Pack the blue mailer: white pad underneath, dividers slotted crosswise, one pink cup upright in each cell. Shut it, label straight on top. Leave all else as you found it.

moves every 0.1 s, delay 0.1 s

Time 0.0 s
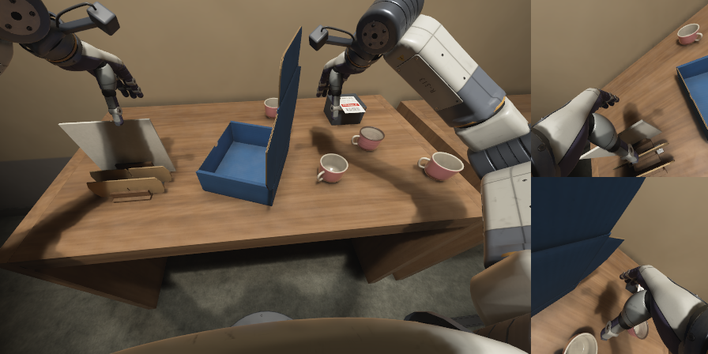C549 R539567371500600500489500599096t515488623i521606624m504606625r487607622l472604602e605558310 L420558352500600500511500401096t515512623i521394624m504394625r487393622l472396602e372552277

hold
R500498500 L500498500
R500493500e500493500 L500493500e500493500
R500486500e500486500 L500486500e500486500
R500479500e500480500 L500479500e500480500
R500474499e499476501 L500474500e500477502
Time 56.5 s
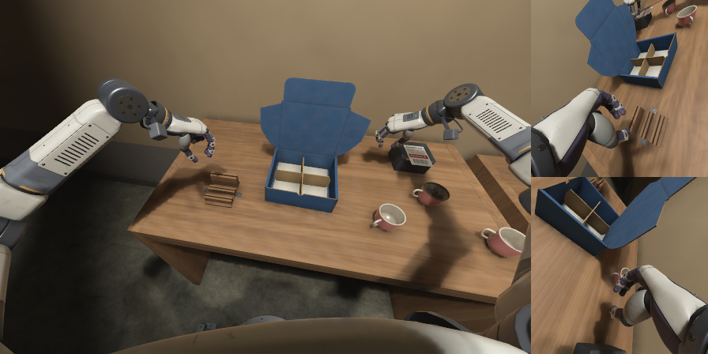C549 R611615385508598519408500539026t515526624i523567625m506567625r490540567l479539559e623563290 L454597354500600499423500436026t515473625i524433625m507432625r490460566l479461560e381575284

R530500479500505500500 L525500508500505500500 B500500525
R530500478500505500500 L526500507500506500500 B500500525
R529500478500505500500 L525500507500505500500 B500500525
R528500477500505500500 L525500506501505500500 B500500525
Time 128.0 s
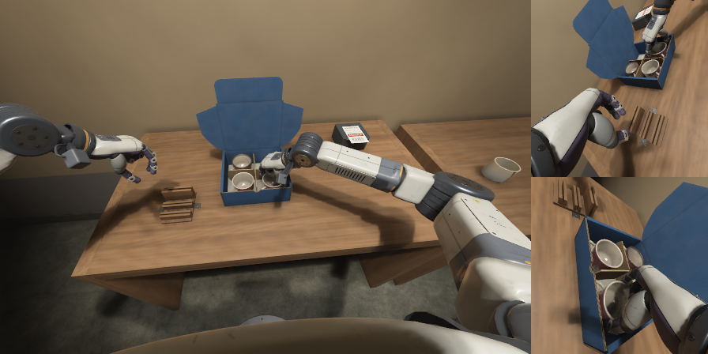C549 R504635361505600507417500556056t515498624i515593626m506544564r490542557l478541552e596586308 L417597335500600500444500417026t515474625i524433625m506433626r490460566l478461560e359557246

Rt500499500m500500506r500499506l500499503
Rt500501500m500500506r500500504l501499505
Rm500499505r500499503
Rr500500502l501499503
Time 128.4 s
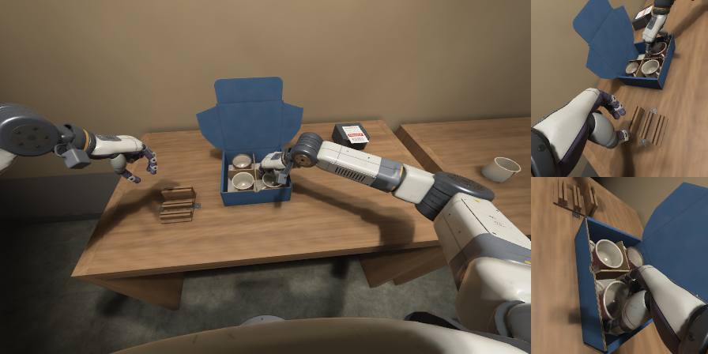C549 R504635361505600507417500556058t515497624i515596625m506544572r490540562l479539557e596586308 L417597335500600500444500417026t515474625i524433625m506433626r490460566l478461560e359557246

Rm500500502r500500502l500500502
Rr500500502
Rr500500502l500500501
R500499500
R500493500
R500484500
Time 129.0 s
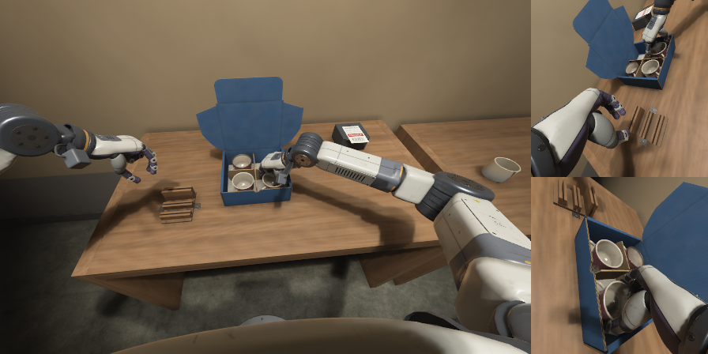C549 R504634361505600507417500556058t515497624i515596625m506544574r490540566l478539560e596586308 L417597335500600500444500417026t515474625i524433625m506433626r490460566l478461560e359557246

R500473500
R501467500
R509466500501504498500e506481504
R520470499501508495500
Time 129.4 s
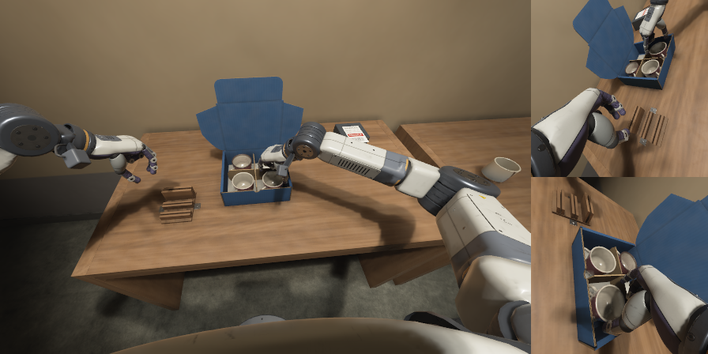C549 R504623361505600507417500556058t515497624i515596625m506544574r490540566l478539560e597580309 L417597335500600500444500417026t515474625i524433625m506433626r490460566l478461560e359557246

R537484498500515490500
R551499498499520487500
R558508498498523485500
R560510499497523485500
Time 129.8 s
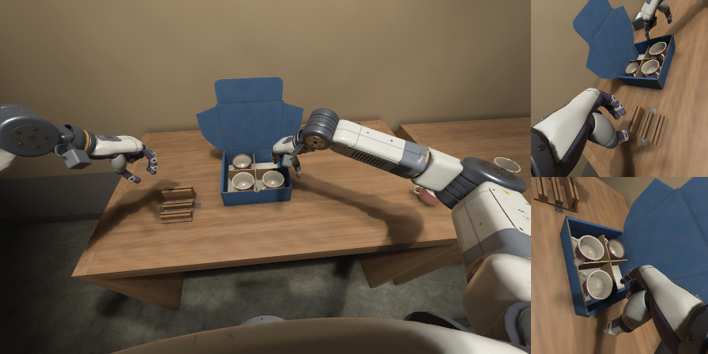C549 R521618360520598505432511573058t515497624i515596625m506544574r490540566l478539560e604576306 L417597335500600500444500417026t515474625i524433625m506433626r490460566l478461560e359557246

R560510499496522485500
R561510499495522485500e514491491
R561510499494522486500
R561509500493521487500
